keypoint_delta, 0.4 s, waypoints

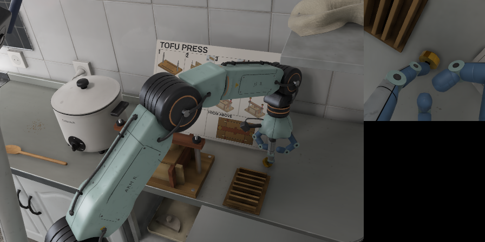R 199 746 722, -8 98 -20, 39 21 90, 10, tips 0 0 146, 17 10 108, -16 10 109. Base. Camera 774, -5 63 78, 100 9 0

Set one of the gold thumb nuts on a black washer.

R489498507499499495501501503t500500500i500500500m500500500 B500500500
